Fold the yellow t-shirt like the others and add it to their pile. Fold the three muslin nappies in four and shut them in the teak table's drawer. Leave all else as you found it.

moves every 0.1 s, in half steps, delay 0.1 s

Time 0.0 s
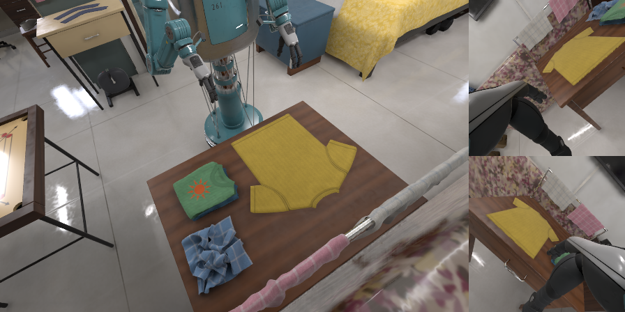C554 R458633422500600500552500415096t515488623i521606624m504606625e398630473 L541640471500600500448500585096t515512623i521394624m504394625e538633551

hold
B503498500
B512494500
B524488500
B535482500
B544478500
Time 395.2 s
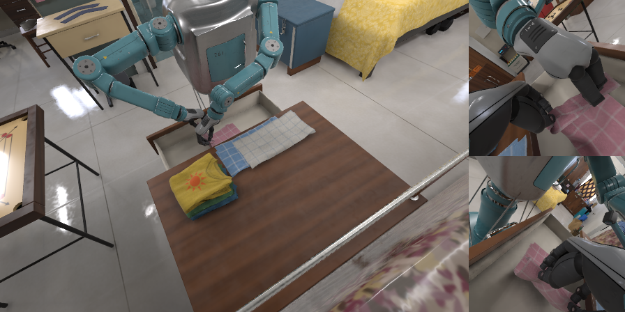C554 R439682420502600501586497552000t516543623i521557625m504557625e357603422 L450682400502600501585498552000t516457622i521443624m504443624e521624460

R514506507506500492500 L518506510506500492500
R516508511506500492500 L518508512506500492500
R520510514507500490500 L521510515507500490500
R523514513505500489500 L523514516507500490500
R524520514505500489500 L526520515507500490500
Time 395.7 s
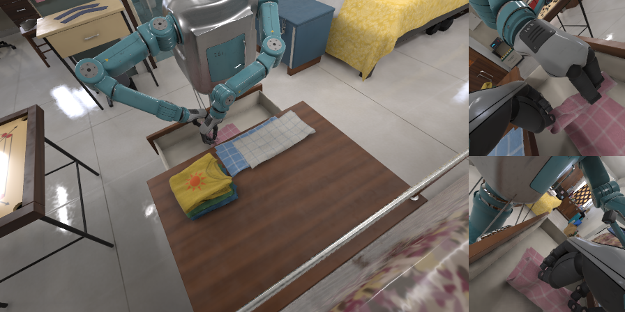C554 R443684423510599506585488552000t516543623i521557625m504557625e359605420 L455683403510599506585488552000t516457622i521443624m504443624e523624460

R526526518507500490500 L527528517507500490500
R530532520507500490500 L531534519508500488500
R530538520507500490500 L530536520505500489500e510520510
R532538520505500489500 L531538522505500489500e510522510
R534536521505500489500e531530480 L532536520507500490500e512522511
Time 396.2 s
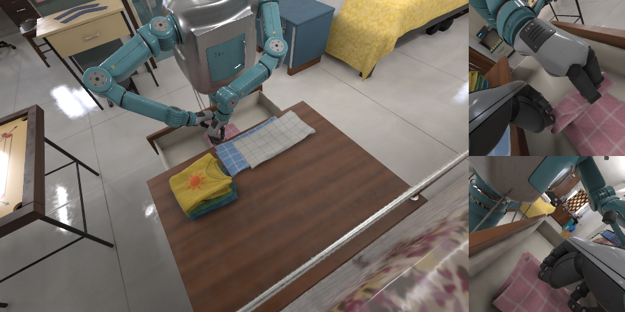C554 R451691428519597512583477551000t516543623i521557625m504557625e364611416 L463691408519597512583477551000t516457622i521443624m504443624e526626461

R534534521506500492500 L532534520506500492500e514526512
R534532521503500495500 L534532521503500495500e522528518
R535530524 L535530524
R534528521 L533528523
R529526518 L529526518
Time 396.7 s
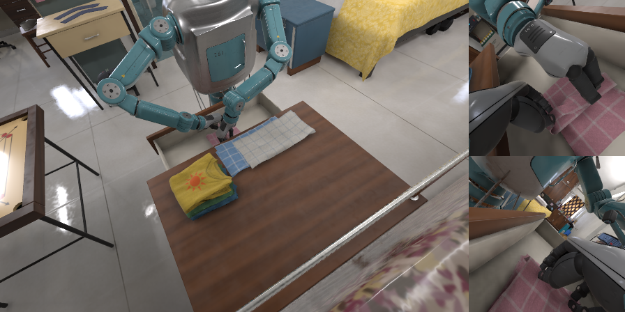C554 R460700433525596515582470550000t516543623i521557626m504557625e373619411 L472700414525596515582471550000t516457622i521443624m504443624e531633465

R521522515498500503500 L523522513498500503500
R515518510492500512500 L515518510493500510500
R512514508490500515500 L510514507490500515500
R508508503491500513500 L508510503491500516500
R503506502493500514500e554468467 L505508503494500513500
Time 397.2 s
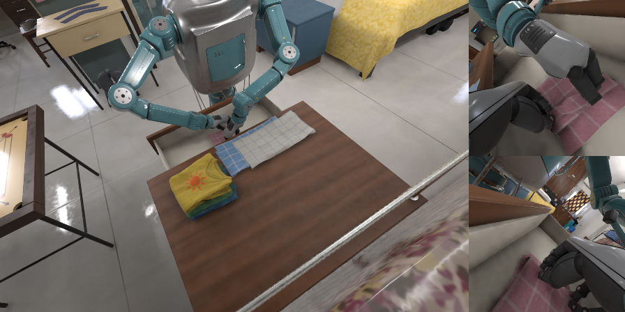C554 R466706436519598511583478551000t516543623i521557626m504557625e383620405 L477705417519598511583478551000t516457622i521443624m504443624e540638470

R503506502494500513500e546476476 L505506503492500512500
R505506503493500514500 L505508503491500513500
R505506503490500515500 L506508502490500515500
R502508501489502516500 L503508502491500516500
R503506499491502513500 L502506501493500514500
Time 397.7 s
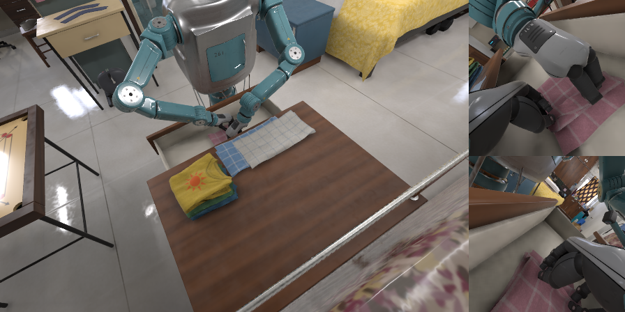C554 R466707437507600504585492552000t516543623i521557625m504557625e391618401 L478707417507600504585492552000t516457622i521443624m504444624e546642475

R503502499494500508500 L502504501494500508500
R500500500
R500500500500500500500
hold
hold
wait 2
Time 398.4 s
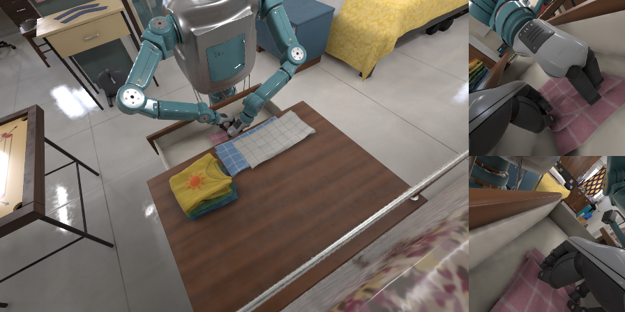C554 R467708437500600500585500552000t516543623i521557625m504557625e391620401 L478708417500600500585500552000t516457622i521443624m504444624e548644478

R498504499501500498500 L500502500
R498506499502500497500 L500506500
R498508499502500497500 L500508500
R500508500502500497500 L500508500
hold
Rm500495498
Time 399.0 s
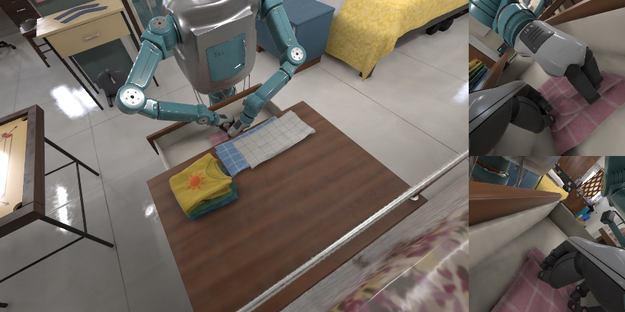C554 R466709437503600502585497552000t516542623i521557625m504557625e391620401 L478709417500600500585500552000t516457622i521443624m504444624e548644478

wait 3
R498504499t501512495i500489496m500496498 Lt500490496i500509497
R498502499t500504498i500494498m500499499 L502502501t500498499i500504499m501500500
R502502501t499492501i500503500m500505501 Lt499509501i500497500m500495501
R502502504i500502500m500503501 L504502501t499510502i500496501
R502502504t499486501i500509500m500508500 L506502502t499515502i500491501m500492501
R503502502t499491501i500506500m500504500 L505500503t499511502i500495501m500497501
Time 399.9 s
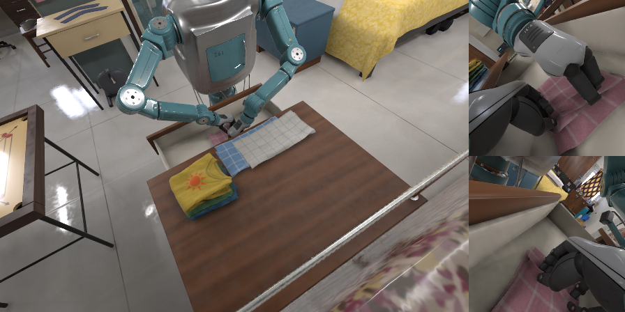C554 R467709437503600502585497552007t515537623i521558625m504559625e391620401 L478709418500600500585500552009t516464623i521441625m504439625e548644479

R505502503t499487501i500511500m500509500 L505502503t499513501i500491501m500494501
R505502503i500507500m500504500 L505502503t499508500i500495500m500498500
R505502503t500486501i500511500m500506501 L505502503t499511500i500491500m500494500
R504502501i500503500m500503500 L505502503t500506500i500495500m500497500
R503504502t500487500i500502500m500505500 L505502503t500505500i500491500m500493500
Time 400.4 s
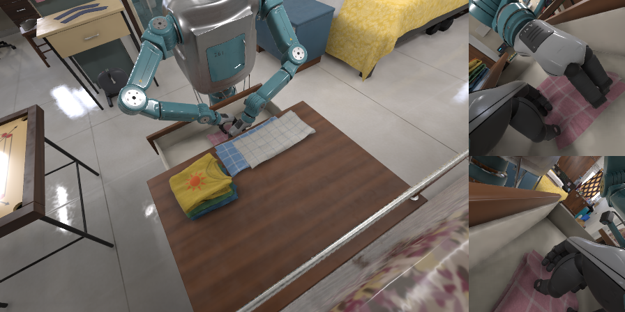C554 R468709438503600502585497552033t515523624i521572625m504568625e392621401 L480709418500600500585500552033t514480624i521430625m504432625e549644479

R503504502m500504500 L505502503t501500500m500494500
R503504502t500490499i500503500m500505500 L506502502t501502500i500491500m500492500
R503504502t501491499i500504500m500505500 L506502502t501503500i500493499m500493500
R505504503t501492500i500504500m500504500 L505502503t500506500i499493499m500492500
R505502503t501495500 L505500503t500507500
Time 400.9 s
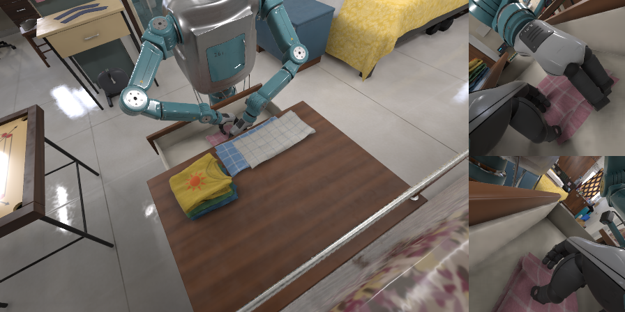C554 R469709439503600502585497552049t515511623i521576625m504576625e393622401 L481709419500600500585500552044t516480624i521420625m504423625e551644480

R503502502t501498501 L505500503t500506500i500501501
R503502502t500500501 Lt499500500i501501501
Rt500502501 L502502501t500489500i501505501m500503500
Rt500504501 L502502501t501482497i500509499m500506499
Rt500506501 Lt501481496i500511499m500507499
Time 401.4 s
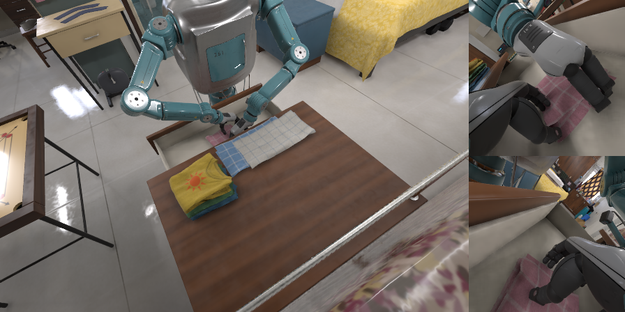C554 R470709439502600502585497552054t515509624i521577625m504577625e394623401 L482709420500600500585500552044t515479624i521420625m504420625e552644481

Rt500507500 Lt501488498m500506500
Rt501508500 Lt500498500i500503500m500504500
Rt501508500 Lt500503501m500503500
Lt499504501
Rt500506500 Lt499504502i500499501
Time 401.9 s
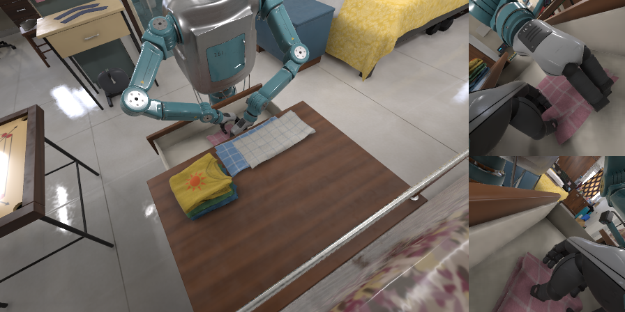C554 R470709439502600501585497552048t515515625i521577625m504577625e394623401 L482709420500600500585500552024t516468622i521429625m504428624e552644481

Lt500504502m500500501
Rt500505499
Lm500501500
Lm500501500
R501494503t500501500 L500492500
R501482503500500500500 L500480500
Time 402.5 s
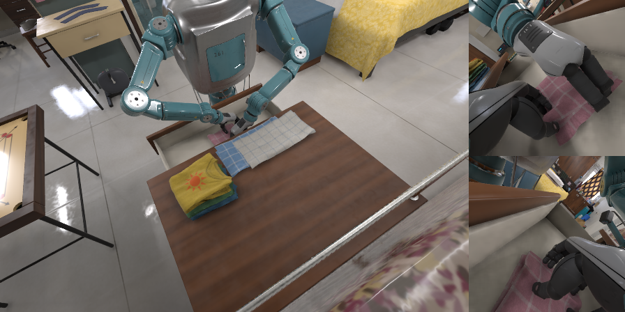C554 R470709439502600502585497552043t515519624i521577625m504577625e394623401 L482709420500600500585500552028t516472624i521429625m504429625e552644481

R500468500499500502500t500498500 L501466498
R500460500498500503500t500497500 L500458500t499507500i500499500m500498500
R500460500 L498460499t499512500i500495500m500493500e514480490
R500466500499500502500 L498466499t500510500i500495500
R500478500 L500478500m500496500
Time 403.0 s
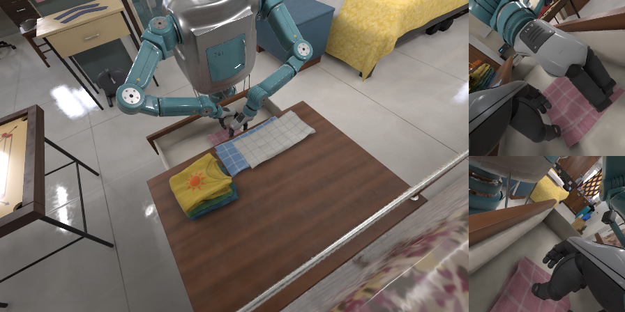C554 R470700439501600500585499552045t515517624i521577625m504577625e392620401 L482700420500600500585500552040t515480624i521425626m504425625e555641480

hold
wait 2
R500500500
hold
R505490503 L503490502
R512476508 L510474507m500501500
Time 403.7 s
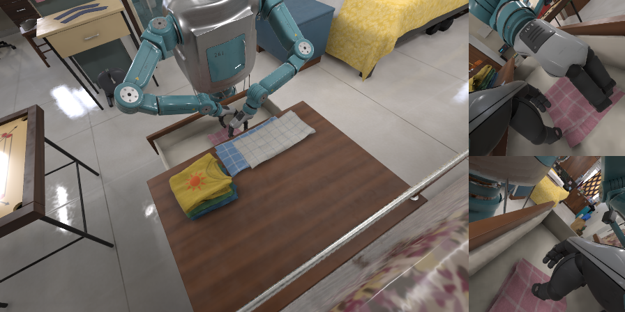C554 R470698439500600500585499552045t515517624i521577625m504577625e391618400 L482698420500600500585500552046t515483624i521423626m504423625e555640479

R518464510i500499500 L515462510
R519458511m500499500 L518458512t500499500i500501500
R521454515 L521454512
R525452517 L524450514
R529448518e533482487 L529446515
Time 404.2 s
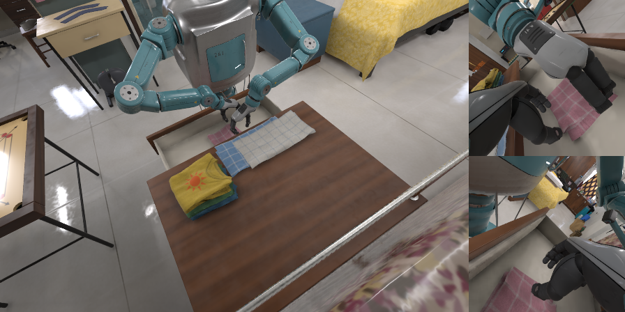C554 R475689442501600500585499552045t515517624i521576625m504576625e394616399 L486689422500600500585500552044t515483624i521423626m504424625e561636480

R531444519 L530442516
R537440516 L537438513
R543436512 L543436512
R549438510 L551438506e538458519
R554444506 L557446503e537460521
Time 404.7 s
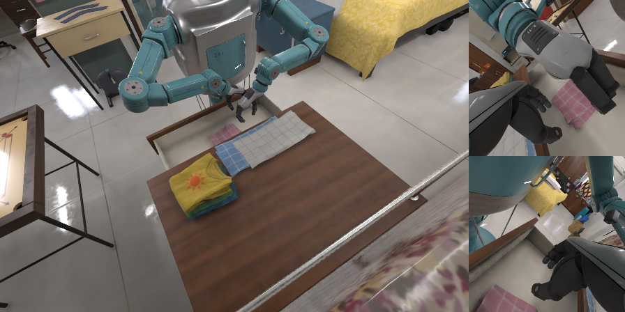C554 R484674446500600500585500552044t515517624i521576625m504576625e404611395 L495673426500600500585500552044t515483624i521424626m504424625e571628484

R559454499 L561458496
R562466494 L564470491
R569474484 L571476481
R576478477 L577480473
R580484468 L580484465
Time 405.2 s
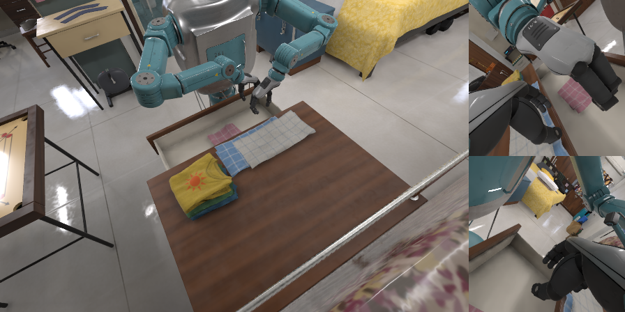C554 R500663445500600500585500552044t515517624i521576625m504576625e419605393 L512662424500600500586500552044t515483624i521424626m504424625e579621489

R579486462 L581486461
R575490462e554492510 L576490460
R572494462 L572496460
R567500463 L565500462
R561504464 L559504463
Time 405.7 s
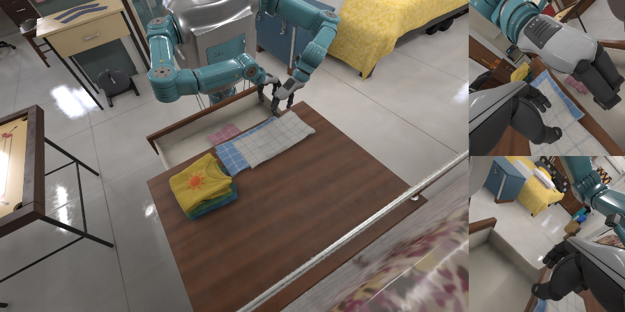C554 R520659435500600500585500552044t515517624i521576625m504576625e434603395 L532659414500600500586500552044t515483624i521424626m504424625e580618489

R555504465 L557506464
R551508465 L553506466
R547510467 L547508467
R543510469 L542512468
R537512472 L537512472
